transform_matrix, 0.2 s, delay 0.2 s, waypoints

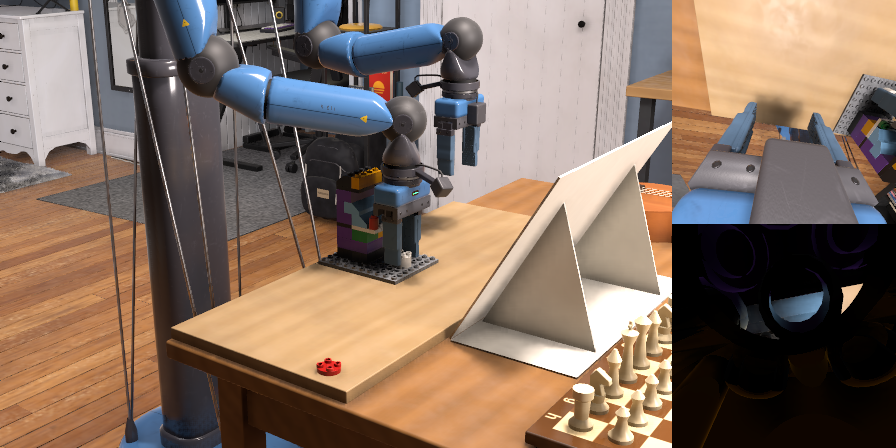R 397 0 47, 0 0 -100, 1 100 0, 40. L 369 220 150, 0 0 -100, 0 -100 0, 73. Base. Camera 1198 -1174 561, -59 74 -31, 78 62 -1
right matrix: -1.000 0.007 0.001 0.397 0.007 1.000 -0.003 0.000 -0.001 -0.003 -1.000 0.047; gripper: 0.040
left matrix: 1.000 0.004 0.004 0.369 0.004 -1.000 0.001 0.220 0.004 -0.001 -1.000 0.150; gripper: 0.073
base: 0.000 0.000 0.000

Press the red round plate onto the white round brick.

right matrix: -0.967 0.255 -0.002 0.418 0.255 0.967 0.001 -0.055 0.003 0.000 -1.000 0.075; gripper: 0.028
left matrix: 1.000 -0.011 0.002 0.370 -0.011 -1.000 0.000 0.220 0.002 0.000 -1.000 0.149
